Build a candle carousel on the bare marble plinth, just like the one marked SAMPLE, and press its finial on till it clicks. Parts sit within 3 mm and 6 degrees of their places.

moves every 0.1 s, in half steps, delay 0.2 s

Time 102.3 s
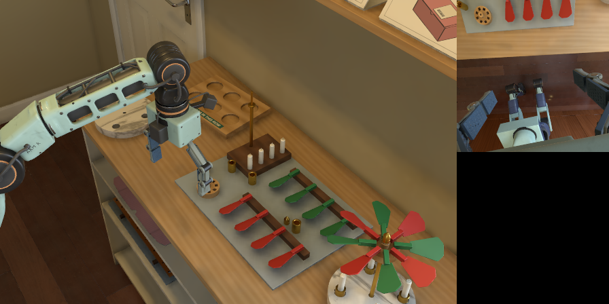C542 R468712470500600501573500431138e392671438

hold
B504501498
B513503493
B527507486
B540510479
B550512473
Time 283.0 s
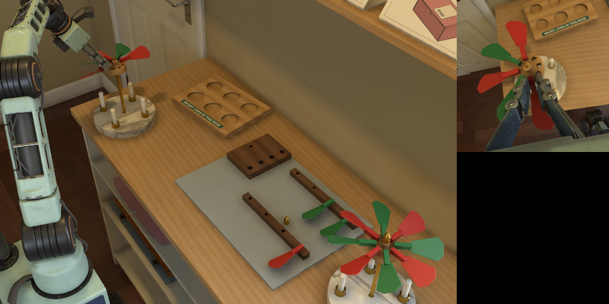C542 R399731612539586534562503421015e383671502

R500484500
R500470500
R500476500
Re507500502
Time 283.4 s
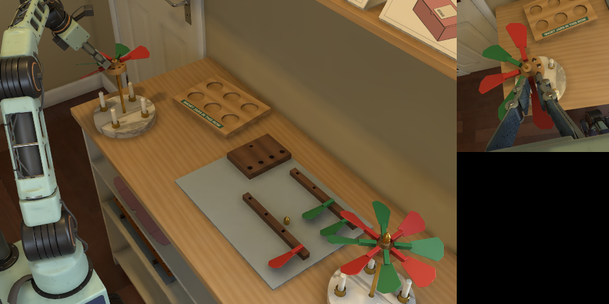C542 R399727612539586534562503421015e383671502

R500500500
R504492499500500500507e514500500
R510478496
R530468488
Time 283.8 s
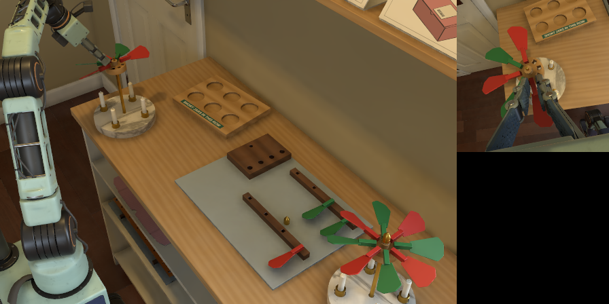C542 R399727612539586534562503421015e385671502

R554466476
R579476463500502500500
R591488454
R594500448
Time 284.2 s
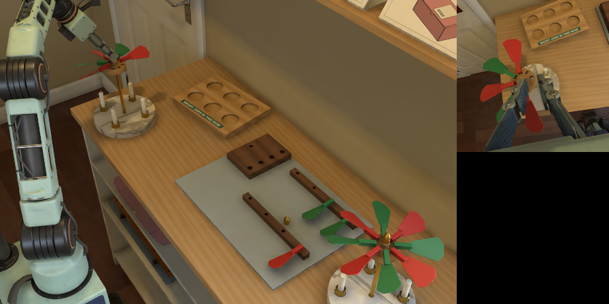C542 R410720608539586534561503421022e389668497

R594508445
R594516445499502499500
R593522444
R592524442
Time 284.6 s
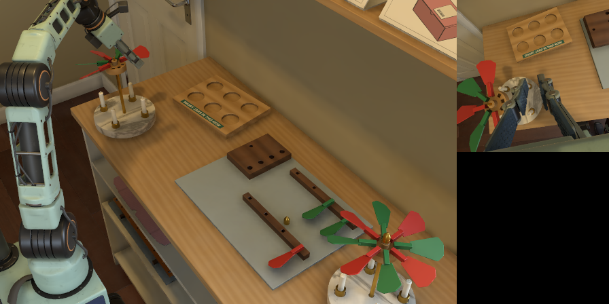C542 R431722596540585533561503421022e393664486

R592526440
R587526444
R587528444499502499500
R589530442
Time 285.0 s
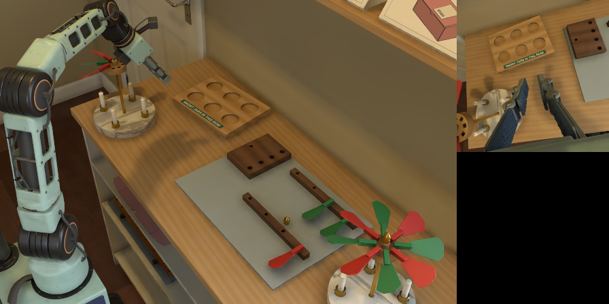C542 R451727584540585533561502421022e395663477

R586530442
R590530441
R590530441501502499500
R587532441
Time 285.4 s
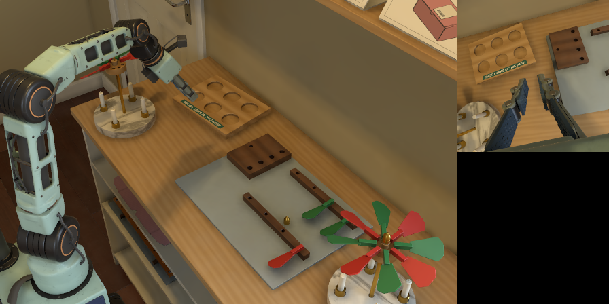C542 R473735570541585533560502420022e397662474

R587532441499502499500
R587530444
R589532442
R587532441
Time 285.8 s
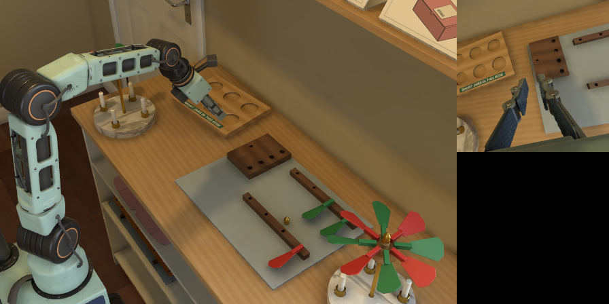C542 R490741559542585532559501419022e401663475

R587530441501502499500
R589532442
R589532442
R589532442499502499500
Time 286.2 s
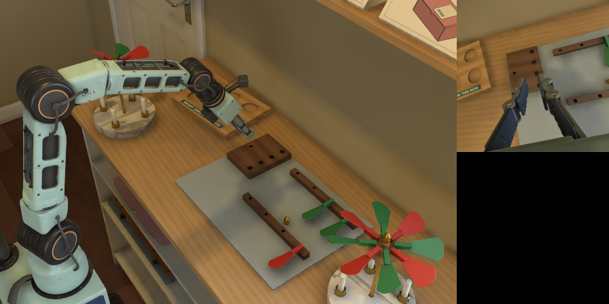C542 R509748546542585532559502419022e408664479

R589532442
R586530445
R587532441500502497500
R586534442e562528510
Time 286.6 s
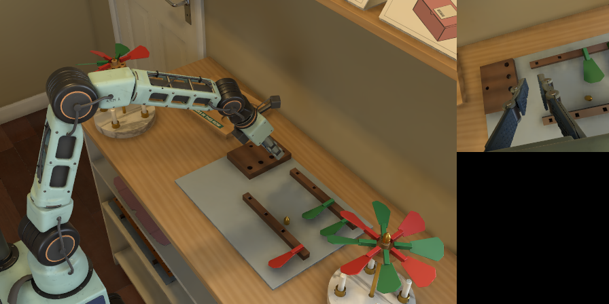C542 R529755534543585531558501418022e421669482

R586536445
R586540445
R582542446
R570542455
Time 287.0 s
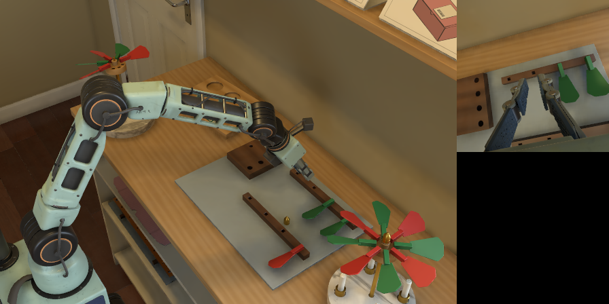C542 R548763521543585531557501418022e436676483

R550538468
R527524482
R510508493
hold
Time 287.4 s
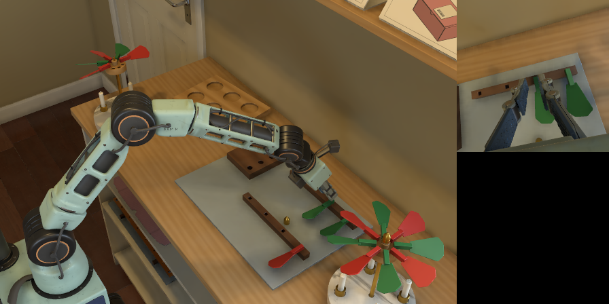C542 R560771513544584531557501418022e447683481

hold
R500500500
hold
R500506500
R499520501
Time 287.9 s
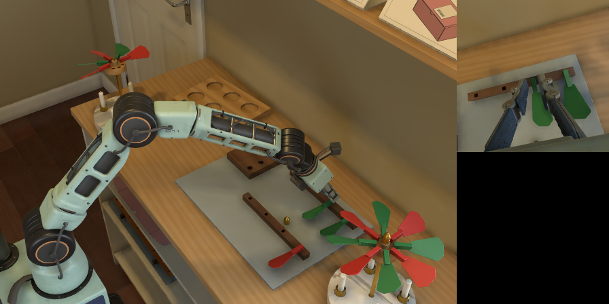C542 R560771513544584531557500418022e447683481

R497530503
R500530503
R499522501
R500512500
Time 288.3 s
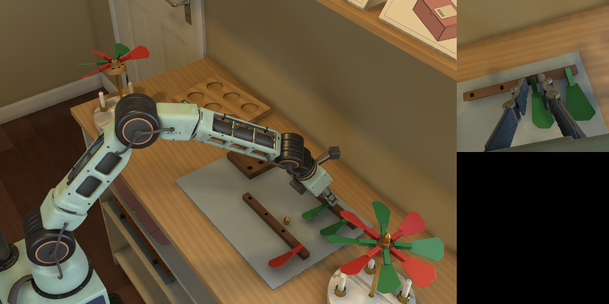C542 R560776514544584531557500418022e448684481

hold
hold
R500500500500500500478
hold
hold
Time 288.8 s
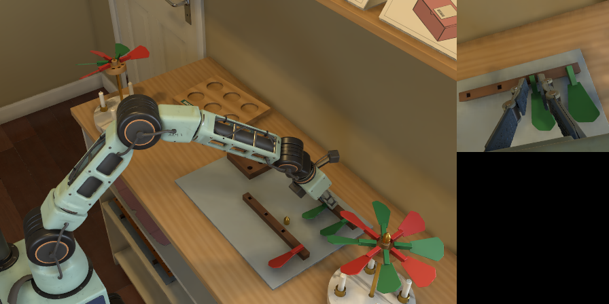C542 R560777514544584531557500418022e449685481

hold
hold
hold
hold
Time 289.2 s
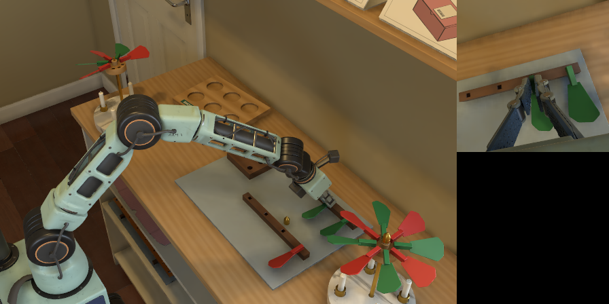C542 R560777514544584531557500418009e449685481

hold
R500482500
R497464500
R491448505500498500500
R480442514500494500500
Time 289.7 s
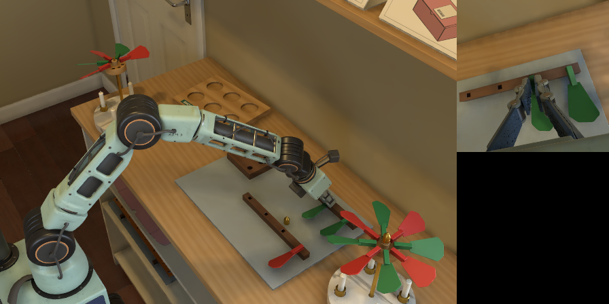C542 R560775514544584531557500418009e447683481

R460436528500492500500
R438432543501490501500
R425440552499488501500
R420448558499486501500
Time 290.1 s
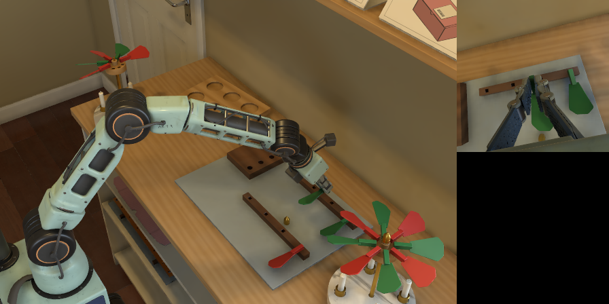C542 R553762518543584533561500421009e439677481

R417458558500484503500
R415464559500484503500
R414468561500484503500
R413470559499482501500
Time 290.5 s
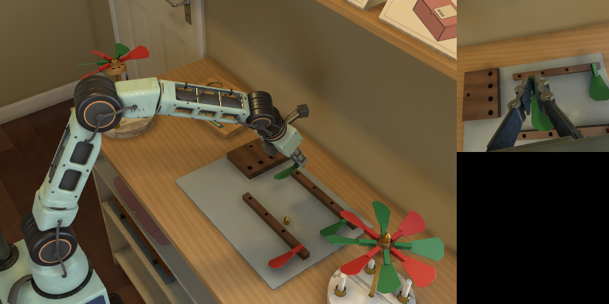C542 R535751531539584537569500428009e425670480

R411470561499482501500
R413472562500482503500
R413474562500482503500
R410476562500480500500
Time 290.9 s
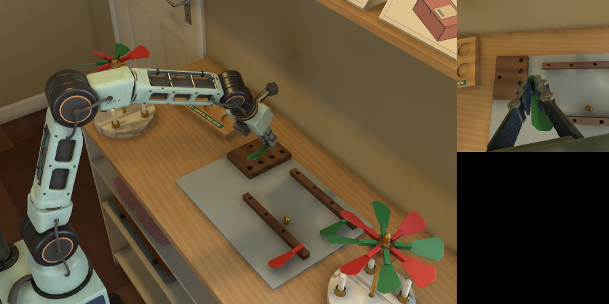C542 R516744544533585541578500437009e414666477

R410474562500480500500
R410474562500480503500
R414476561500482503500
R410474562499480501500
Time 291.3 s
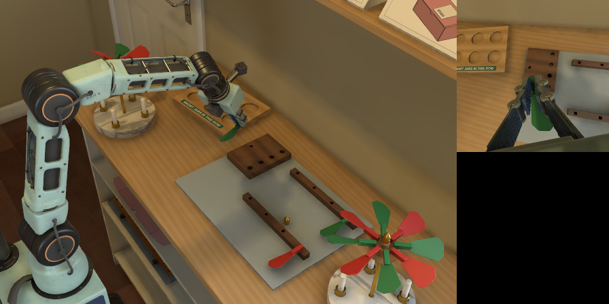C542 R496738557527585545586500449009e406663475

R413474559499480501500
R413474562500482500500
R413476562501482501500
R410474562500482503500
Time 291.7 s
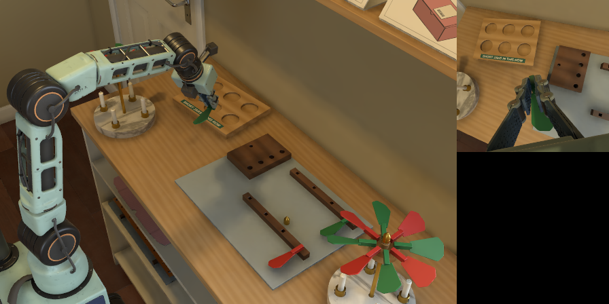C542 R474732572519585548593500463009e402663474

R414474561499482501500
R413476562500482500500
R411476563501484501500
R413476562501484501500
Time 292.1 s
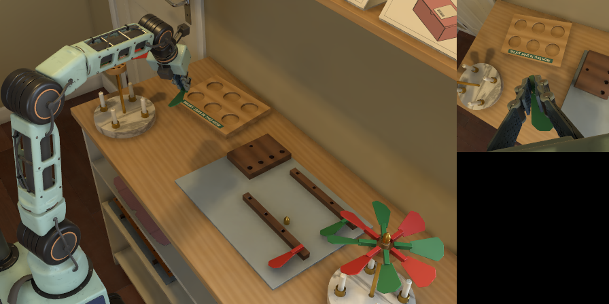C542 R455727585512586550597500476009e400663476

R413478562500484500500
R411482563500486500500
R413488562500488500500
R417492561501488501500
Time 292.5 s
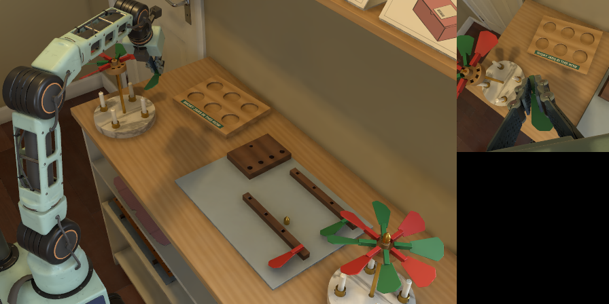C542 R438722597507586550599501486009e400664481

R435498548501492501500
R454504533501494501500
R477504517
hold
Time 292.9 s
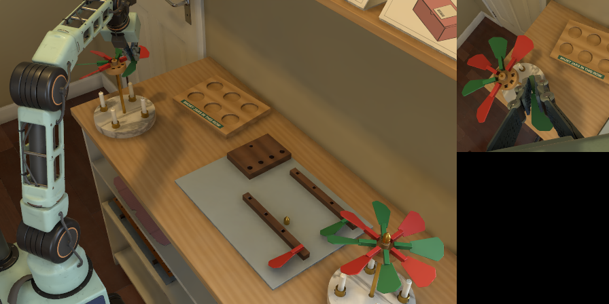C542 R421721609503586551600501493009e401666488

hold
hold
R482500501497500497500
R462500504494500497500
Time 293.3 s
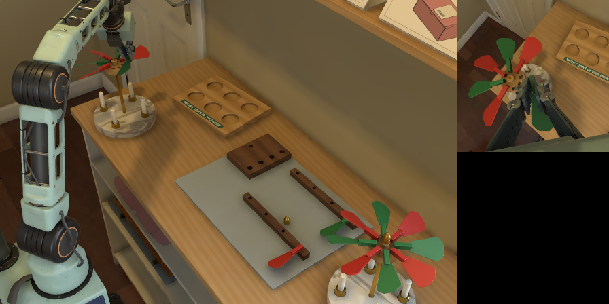C542 R420722610502586551600502494009e401666488

R443502505493500496500
R441506505493500496500
R455518502496498496500
R476526501499498499500
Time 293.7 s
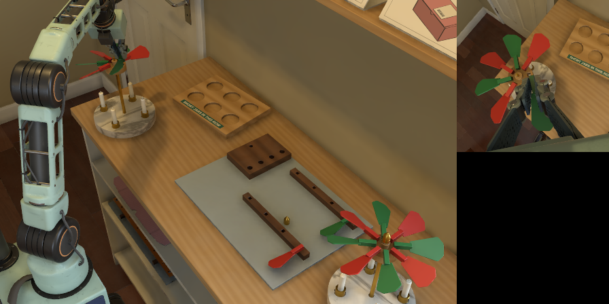C542 R410722611504588548600499494009e398666490

R492518500
R497506500e492500500
hold
hold
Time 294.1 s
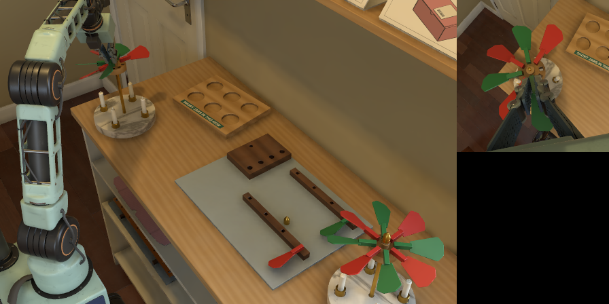C542 R406726611505588547600498495009e397666491

hold
hold
R499506499
R499510499
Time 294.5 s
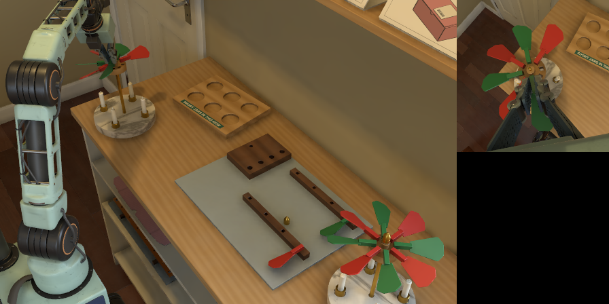C542 R406726611505588547600498495009e396666491

R500512500
R501510499
R501512499
R500514500
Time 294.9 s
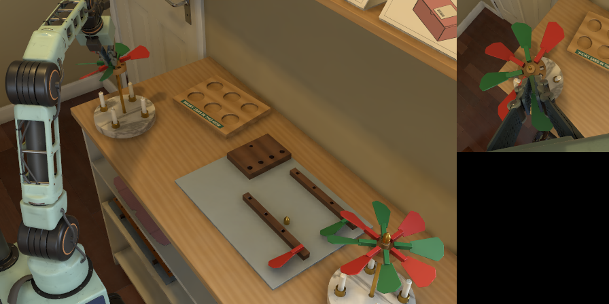C542 R406728610505588547600498495009e396666490

R500512500
R500510500
R500508500
hold
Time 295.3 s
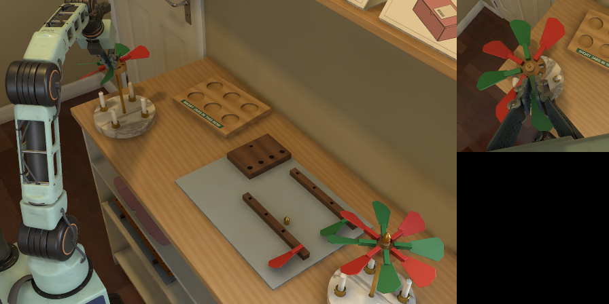C542 R406731611505588547600498495009e396666490

hold
hold
R500500500500506500500
R497500500500512500500
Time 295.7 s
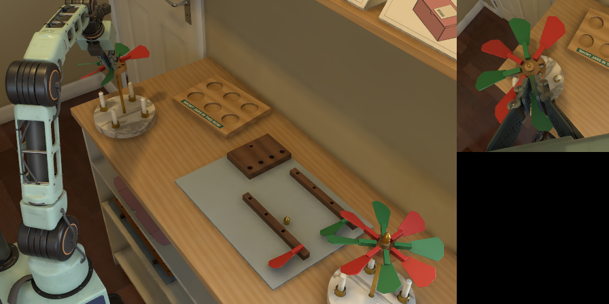C542 R406731611505588547600498495009e396666490

R494500500501518499500
R493500498503526500500
R489500500503532500500
R489500500503534500500
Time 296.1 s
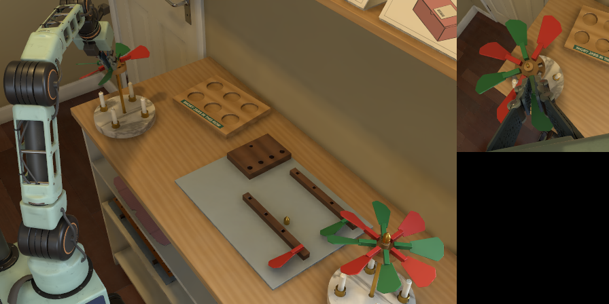C542 R405731610511588546598498481009e395666490

R489500503503536500500
R490500501503538500500
R490502504503538500500
R490500504503536500500
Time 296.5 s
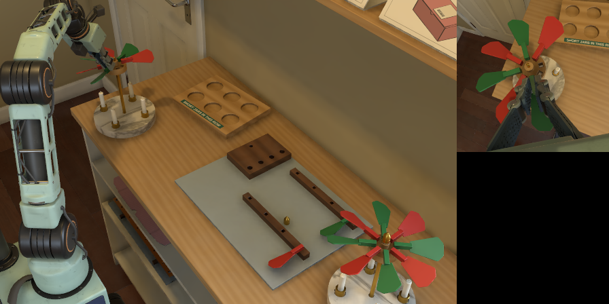C542 R402731611524587543588499452009e391667493

R491500505503536500500
R491500505503536500500
R493502504503532500500
R493500504503528500500
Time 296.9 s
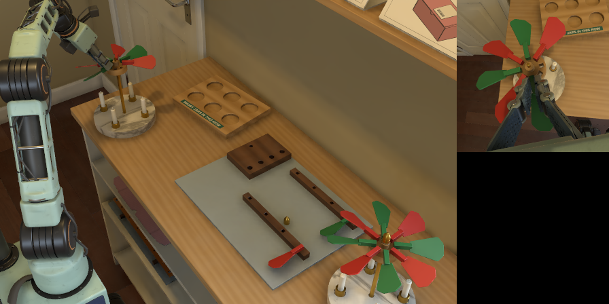C542 R400731612534587537574500433009e388669499

R496500504503520500500
R497500503503514500500
hold
R500500500500502500500
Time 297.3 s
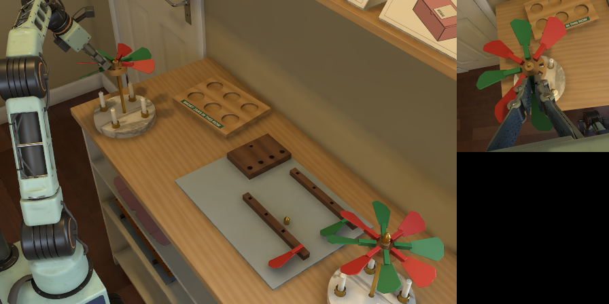C542 R399732612539586533562502421009e385671503

hold
hold
hold
R500500500500500500510
R500500500500500500506
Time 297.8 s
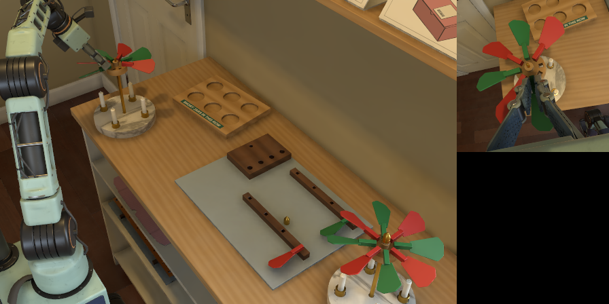C542 R399732612540586532561502421009e385671503

hold
hold
hold
hold
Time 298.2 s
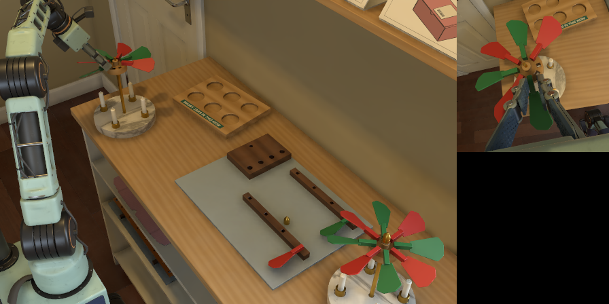C542 R399732612540586532561502421019e385671503

hold
hold
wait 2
R500484500
R501468499500500500507
